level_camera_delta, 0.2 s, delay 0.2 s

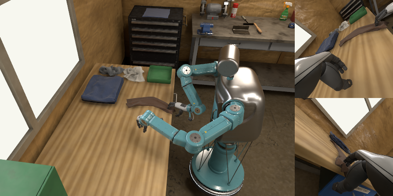R 202 1165 1239, -42 86 28, -72 -51 47, 69, tips 16 8 124, 21 92 125, 4 92 125. L -23 1076 987, 0 100 0, 44 0 -90, 31, tips 15 -24 124, 21 -70 125, 4 -70 125. Base. Camera 1979, 0 64 77, 100 -1 0

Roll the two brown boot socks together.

R503498499500500500491t499502500i500493500m500492500 L500500500500500500501t500500500m500501500 B500500500
